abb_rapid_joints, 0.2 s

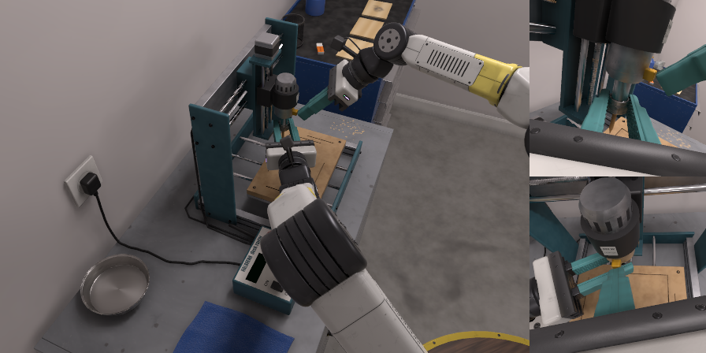R joints -4 43 15 57 13 55 -54, 799 86 258, 32 58 -75, 87 -49 -1, 0. L joints 28 39 32 108 -20 -40 -16, 831 125 206, 96 -27 -10, -27 -96 0, 26. Camera 87 473 915, 63 -25 -74, -37 -93 1
T_ROB_R: MoveAbsJ [-4.3,43.5,15.5,56.6,13.3,55.4,-53.9], vmax, fine, tool0;
T_ROB_R: g_MoveTo 0.0;
T_ROB_L: MoveAbsJ [27.6,39.3,31.8,107.5,-19.9,-40.4,-15.9], vmax, fine, tool0;
T_ROB_L: g_MoveTo 26.3;

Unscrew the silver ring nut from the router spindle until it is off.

T_ROB_R: MoveAbsJ [-4.5,43.8,15.6,56.4,13.4,54.8,-53.9], vmax, fine, tool0;
T_ROB_L: MoveAbsJ [35.4,43.1,38.7,103.5,-39.4,-34.3,-5.9], vmax, fine, tool0;
T_ROB_L: g_MoveTo 0.5;
